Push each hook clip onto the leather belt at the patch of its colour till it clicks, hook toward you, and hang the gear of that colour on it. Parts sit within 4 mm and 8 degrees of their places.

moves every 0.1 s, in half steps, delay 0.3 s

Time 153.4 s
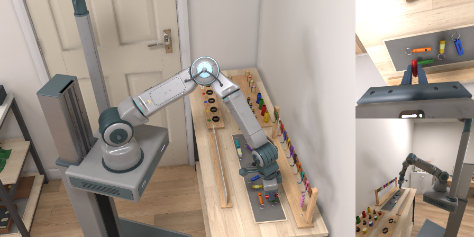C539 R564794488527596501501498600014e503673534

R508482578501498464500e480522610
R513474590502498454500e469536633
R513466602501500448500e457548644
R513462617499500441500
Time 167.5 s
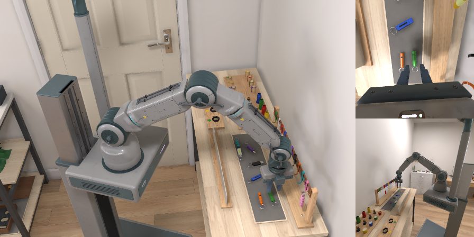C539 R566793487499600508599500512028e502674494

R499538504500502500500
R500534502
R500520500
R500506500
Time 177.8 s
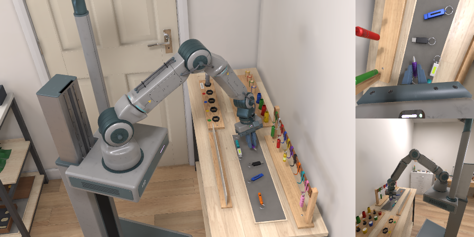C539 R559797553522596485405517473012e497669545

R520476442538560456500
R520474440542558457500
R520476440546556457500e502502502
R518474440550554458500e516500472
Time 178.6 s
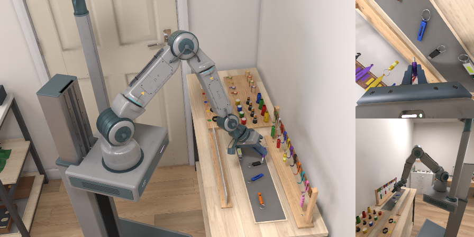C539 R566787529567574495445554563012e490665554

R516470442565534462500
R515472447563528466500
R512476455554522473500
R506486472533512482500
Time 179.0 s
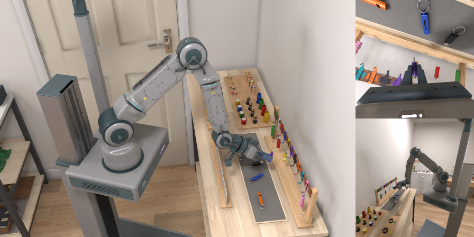C539 R569781517585553500481530594012e497665538

R501494490
R500500500502500498500
hold
hold
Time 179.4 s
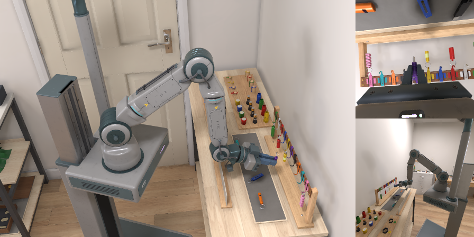C539 R571777509593537503497500600012e502669523

R518512502
R536524505
R544530504500500502500
R542524503
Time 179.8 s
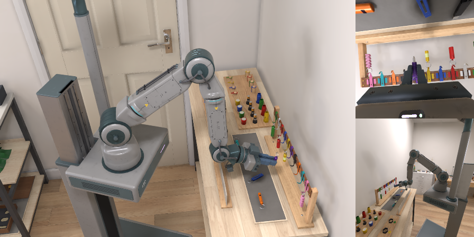C539 R572778509593537503497500600012e503670523

R536514503
R532506502e507514507
R518506500
R506508501
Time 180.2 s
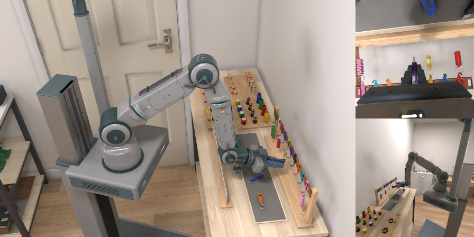C539 R581783510593538503497500600012e506675523

R500512500
R500516500
hold
hold
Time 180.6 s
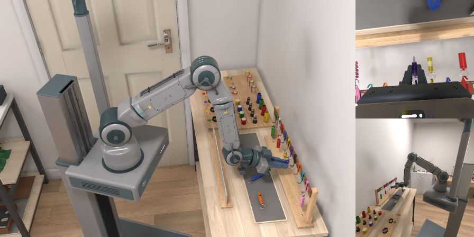C539 R584784510593538503497500600012e507678524

R500502500
hold
R500502500500500500513
hold
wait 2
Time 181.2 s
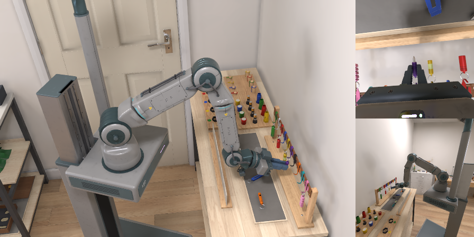C539 R583786510593537503497500600012e508679524

R496496499
R476486497
R456474496502500502500
R451472490514506514500
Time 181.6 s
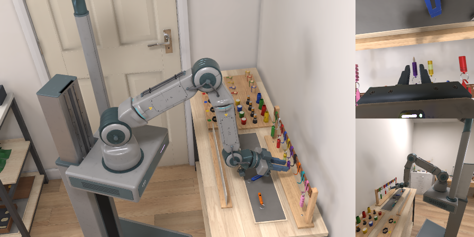C539 R583786510593537503497500600025e508679524

R458480481531512526500
R467498472542520538500
R472516468547528544500
R476524469548534547500
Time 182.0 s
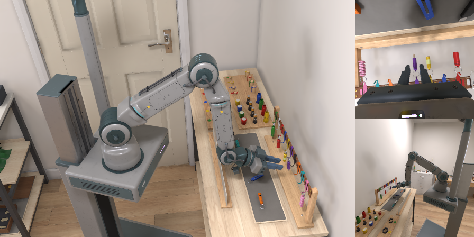C539 R576782510591541503498496600025e504672522

R476526467546536548500
R476524465544540548500
R474524466540544548500
R472524468536546549500
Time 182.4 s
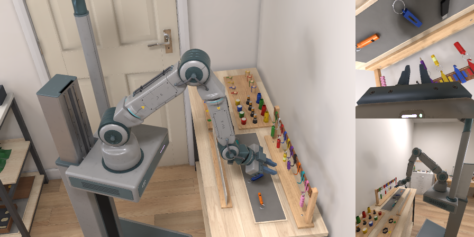C539 R570784504577564504522467592025e497663509

R472524468532548548500
R472522466528552548500
R472522468524554549500
R472522470520554549500
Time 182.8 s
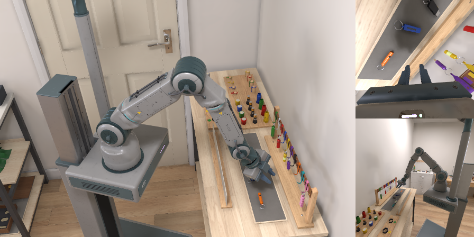C539 R564790496550587506566458563025e492662489

R470520470516554548500e523528497
R473518472510550546500e526528505
R477514475505542539500e525528509
R486508486501526522500e515518508
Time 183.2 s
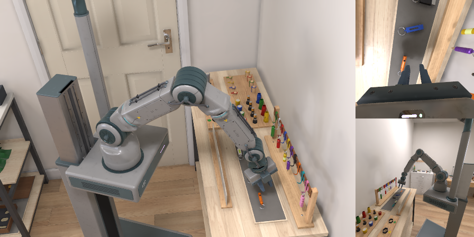C539 R558794489520598508594478525025e494666486

hold
R498500500
hold
hold
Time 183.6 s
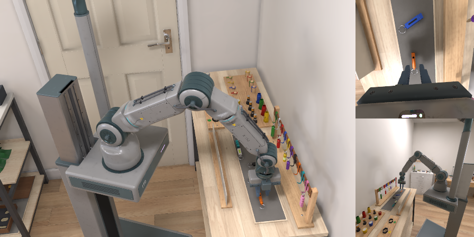C539 R555797486501600509600500499025e498670487

hold
R499520506500500502500
R499542510
R499550510
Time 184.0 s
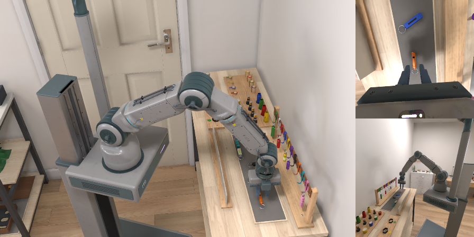C539 R554797485501600509600499500025e498670487

R499540504
R500522500
hold
hold
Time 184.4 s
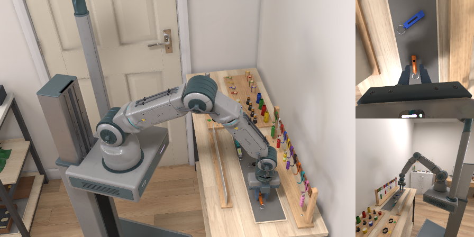C539 R554804487500600509600500500025e502676488

R500498500500500500475
R500500500
hold
hold
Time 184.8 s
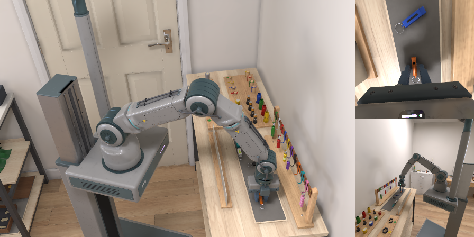C539 R554806487500600509600500500025e502677488

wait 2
R502474500499492494500
R506448499498482486500
R514442500496466471500
R520456501491450457500
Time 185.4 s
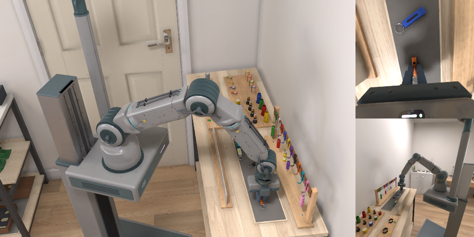C539 R554806487500600509600500500011e501675488

R524468501486442450500
R524470501483442447500
R524472501476444449500
R524472501472444448500
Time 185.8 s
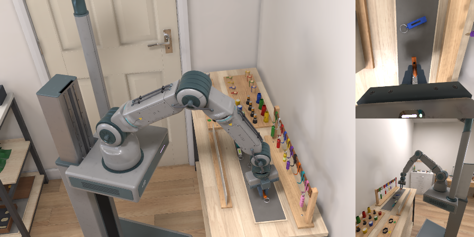C539 R558796487521597507593478528011e493666484

R526470503466448449500
R524470503462452449500
R524468505458454448500
R522468503454458448500
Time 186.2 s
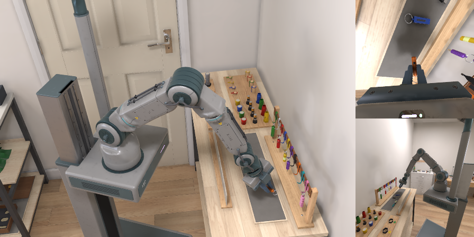C539 R563790487553585506561458567011e490662485

R522468499450462447500
R520466501448468449500
R518468500452474453500
R514472500457480460500
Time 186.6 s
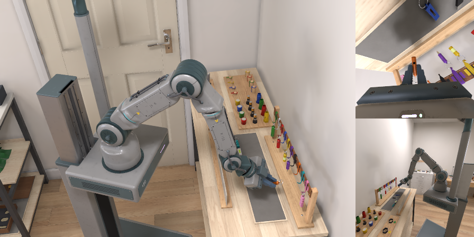C539 R567784488575566504525465590011e494662493

R508484499473488476500
R504494501
hold
hold
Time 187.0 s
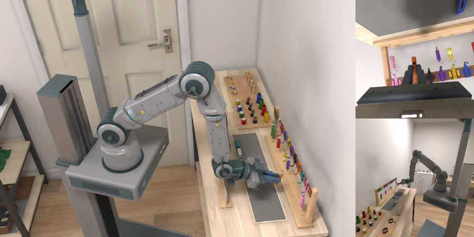C539 R570777488593537503498499600011e501669500

R518512502
R536524503e521530509
R546528504
R542522503
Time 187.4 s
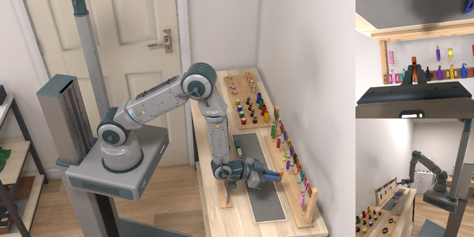C539 R571777488593536503497500600011e501670500

R536512503
R530506502500500498500
R520506501
R506510499
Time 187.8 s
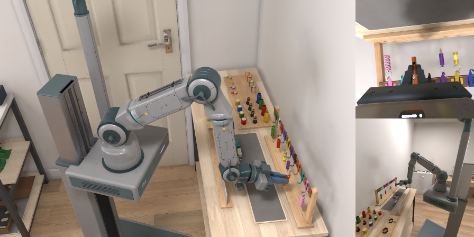C539 R580782488593536503497500600011e505676501

R500514500
R498516500
R500512500
hold
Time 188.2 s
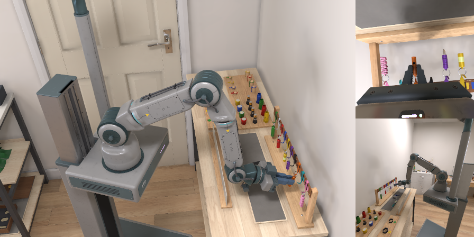C539 R583784488593535503497500600011e507679501

hold
R500502500502500502513
hold
hold
